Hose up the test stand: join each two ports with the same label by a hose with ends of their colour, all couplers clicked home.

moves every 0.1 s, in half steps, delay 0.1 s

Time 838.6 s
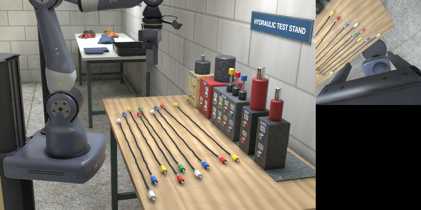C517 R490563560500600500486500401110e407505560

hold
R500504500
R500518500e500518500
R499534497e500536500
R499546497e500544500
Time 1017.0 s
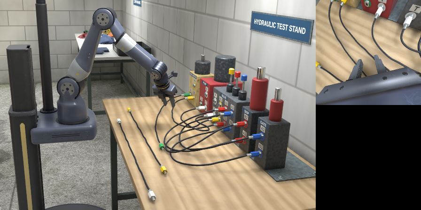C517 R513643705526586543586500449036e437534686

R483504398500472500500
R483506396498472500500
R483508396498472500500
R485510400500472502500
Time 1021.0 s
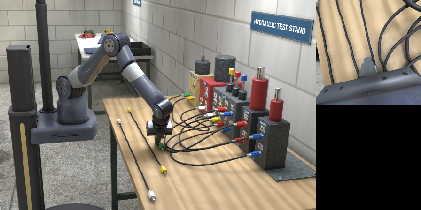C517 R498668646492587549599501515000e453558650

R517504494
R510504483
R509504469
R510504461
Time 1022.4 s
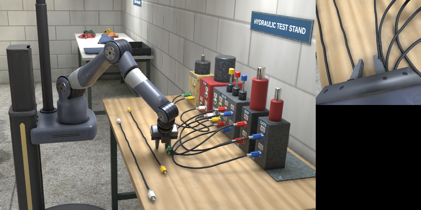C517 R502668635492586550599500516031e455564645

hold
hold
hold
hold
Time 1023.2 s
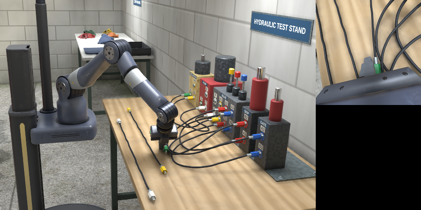C517 R502668633492587549599500516000e454564644

R500506498498500500500
hold
hold
hold
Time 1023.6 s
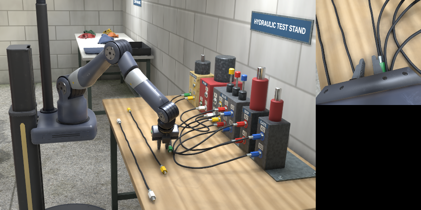C517 R504668633493587549599499515028e455564644

hold
hold
R492500501
R492488501
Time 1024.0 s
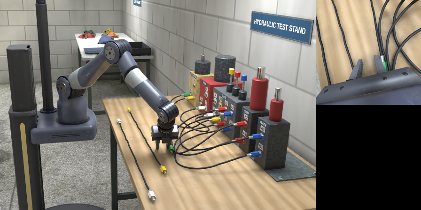C517 R503668633493587549599499515035e455564644

R496474500
R498462500
R498460500
R498464500
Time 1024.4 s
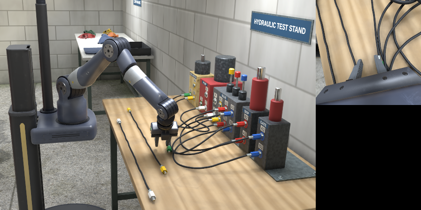C517 R502663633493587548599500515036e453562645

R500476502
R500486502
hold
R498498500
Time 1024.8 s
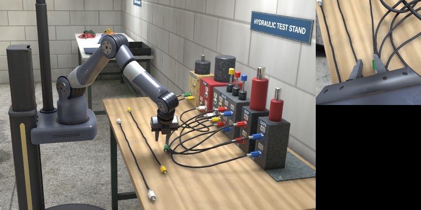C517 R502657633493587548599500515036e451559647

hold
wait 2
R502498498500502500500
R507498495502506500500
R511498489502514500500
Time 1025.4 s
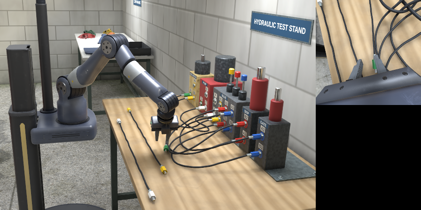C517 R503657633493587548599500514036e451559646

R516498486502522500500
R515496488500522498500
R511496489500518498500
R507498493500510500500
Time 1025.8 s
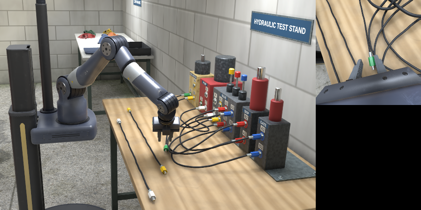C517 R506657630500587550600500501036e451560645

R502500496500504500500
hold
hold
hold
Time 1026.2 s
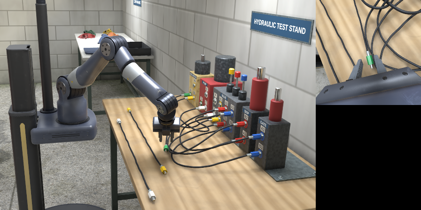C517 R507657629502586550600500496036e451561644

R499512506500500500497
R499526510500500502497
R499538512
R499544512
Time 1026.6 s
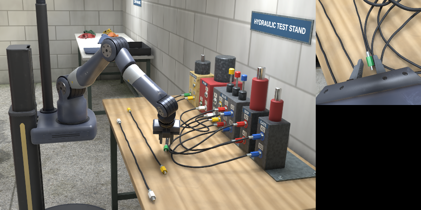C517 R507661630502586550600500496033e452562644

R499534508
R498520502
R498514496500502500500
R499512490
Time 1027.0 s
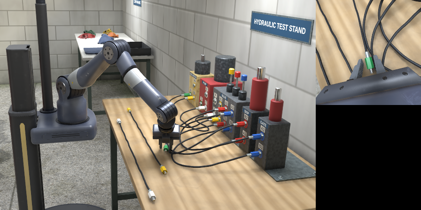C517 R507666631502586550600500496033e454564643

R499512488
R499512488498500500467
R499512488
hold
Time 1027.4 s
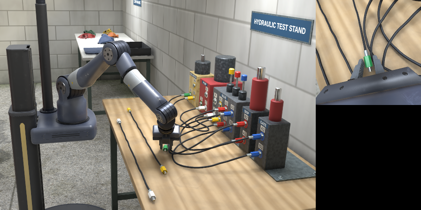C517 R508666630503586551600499496025e454565642

R494512495496502504500
hold
R496512498498502504500
hold
hold
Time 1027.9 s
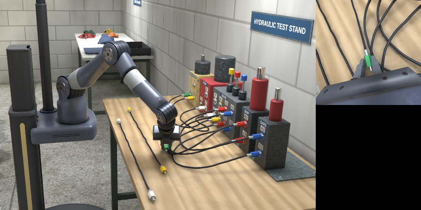C517 R508666630503586551600499496020e453565642

R494512497498500502516
hold
R496512498498502504500
R502512496
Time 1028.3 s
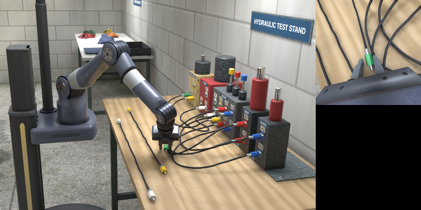C517 R506666630503586551600499496034e453565642

hold
hold
R504506498
R504496498
R502480498498500504500
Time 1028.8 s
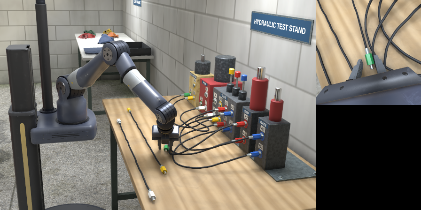C517 R507666629502586551600500496036e453565642

R500464500498500502500
R500460500
R498466500498500500500
R498476500
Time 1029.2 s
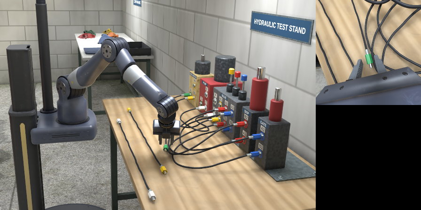C517 R507659629501587550600501496036e452562643

R500484502
hold
hold
hold
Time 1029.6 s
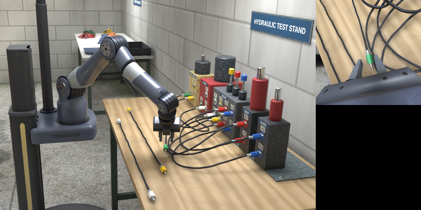C517 R507657629501587549600501496036e451560644

R499502512500502498497
R497506524
R499516530
R499526528
R500534522
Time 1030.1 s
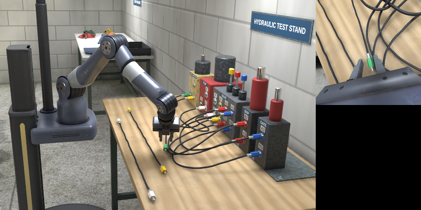C517 R507659633502587549600500495033e451559646

R499538512
R500530504
R498516500
R499518494500500500500
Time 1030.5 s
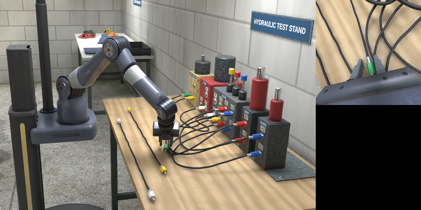C517 R507665636503587550600500495033e453561646

R498516486
R497516475
R497516470
R497516474
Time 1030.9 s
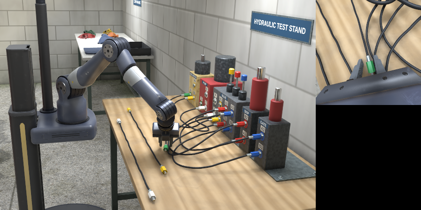C517 R507665634503586551600499496033e453563644

R500512480
hold
hold
hold
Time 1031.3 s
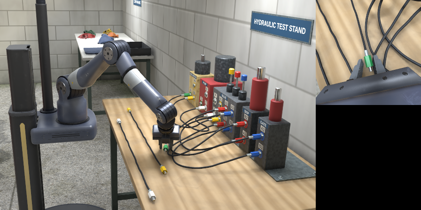C517 R507666631503586551600499495033e453565642

R497506494
R497508494496500502467
R495512489496500504500
R491514491
R489514491
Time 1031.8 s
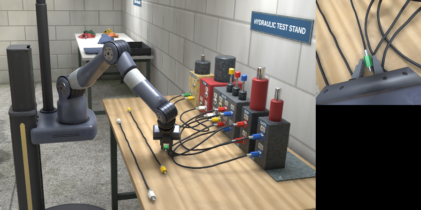C517 R508666631503586550600499496024e454565642

hold
hold
hold
hold
